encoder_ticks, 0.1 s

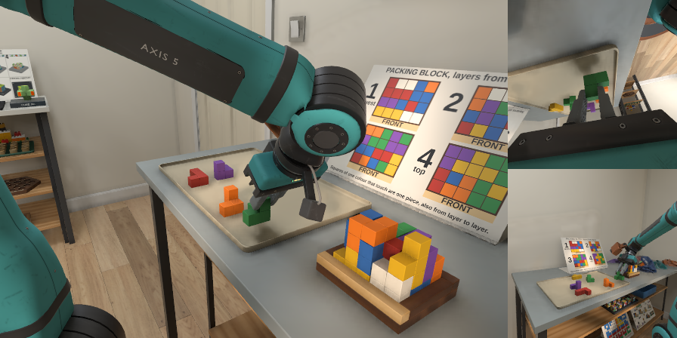R joints 43 -18 134 34 86 -126, 371 -120 69, 18 61 -77, -96 29 0, 20. Camera -19 -463 321, 68 64 -35, 68 -73 0
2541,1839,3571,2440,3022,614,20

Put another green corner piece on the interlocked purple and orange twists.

2518,1818,3485,2358,3050,687,0
